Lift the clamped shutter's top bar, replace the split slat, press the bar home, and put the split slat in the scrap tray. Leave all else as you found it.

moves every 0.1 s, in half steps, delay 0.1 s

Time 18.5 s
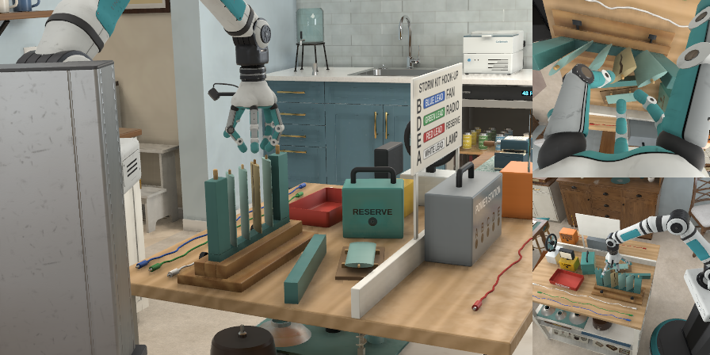C512 R491586736500600499595500530042t500471646i613463629m517524647r483524647l389464631e445473661

R496532498t500508500r505493500
R498524498t500505500m497496500r503496500
R498520498t500505500m497496500r503496500
R498518498t500503500m497496500r502497500l496499496
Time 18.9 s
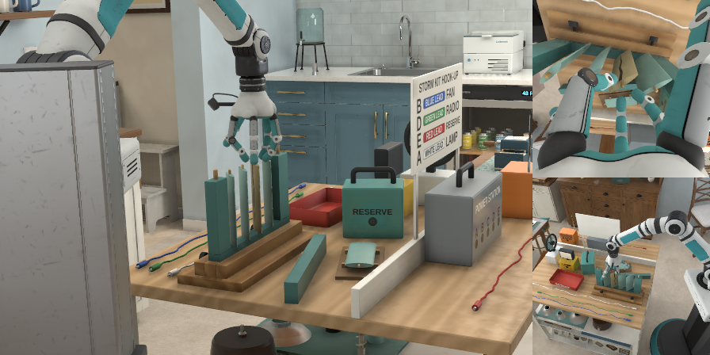C512 R491593736500600500595500530031t500478646i613463629m515520647r486519647l391464633e446475663

R500518498t500503499m498497499r502497499
R500516498t500509496i497501502m495493496r506492496l498500498
R500510498t500501500i500501500m499499500r501499500l496499496
Rt500504498i498501502m497496498r503496498l497499497
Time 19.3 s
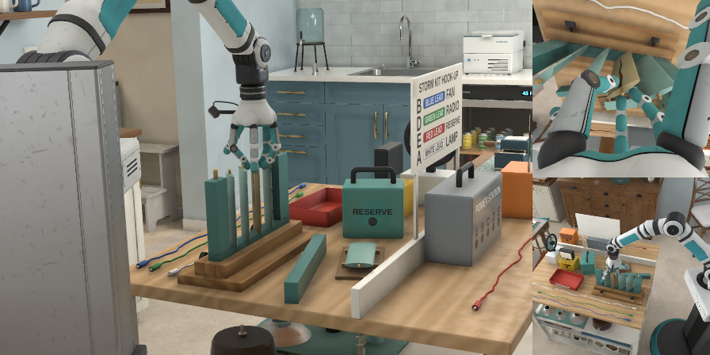C512 R491597736500600500595500530020t500483645i612463630m511515646r489515646l392465633e447477664

Rt500496503i502499498m501502502r498503502l498499498
Rt500497502
hold
Ri501500499
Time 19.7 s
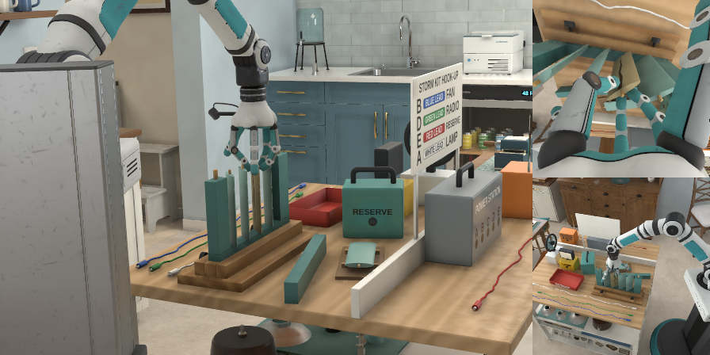C512 R491598736500600500595500530021t500482647i612463629m511515647r489515647l393465634e447477664

Rt500504500m498497500r502497500l494498495
Rt500505500m497496500r503496500
Rt500506500m497496500r503496500
Rt500505500m497495500r503495500
Rt500505500m497495500r503495500
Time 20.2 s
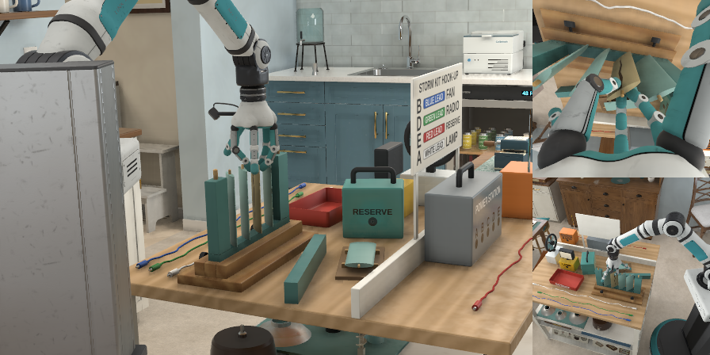C512 R491598736500600500595500530013t500486647i613463629m509512647r491512647l390464631e447477664

Rt500501499m499499499r501498499
Rt500507495i498501502m497495496r504495496l499500499
Rt500513491i496501504m494491492r507491492l502501502
Rt500517489i494502505m491488491r509488491l505502505
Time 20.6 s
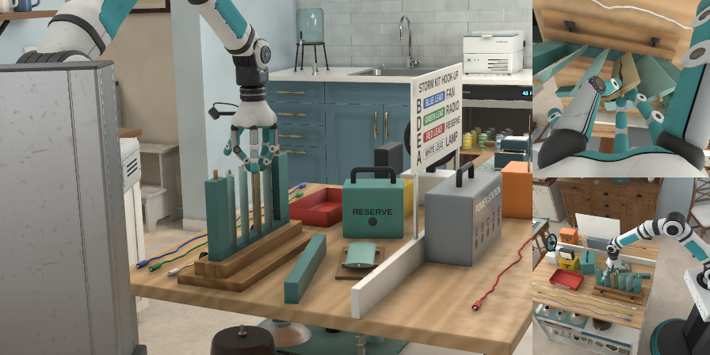C512 R491598736500600500595500530010t500487647i612463629m507511647r493510647l389464631e447477664

Rt500516490i494502505m492488492r508489492l507502506
R498488498i494502505r507489492l507502506
R498472498i494502505l506502504
R500460496i494502504l504502503
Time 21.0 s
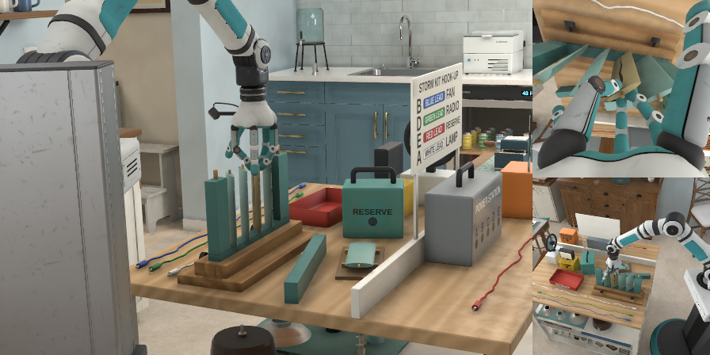C512 R491597736500600500595500530007t500489646i606466635m507510646r493510646l396466637e447477664

R501456492i494502504l504501502
R506454478i494502504l505502503
R511456459i493502504
R517466439i493502504l506502503
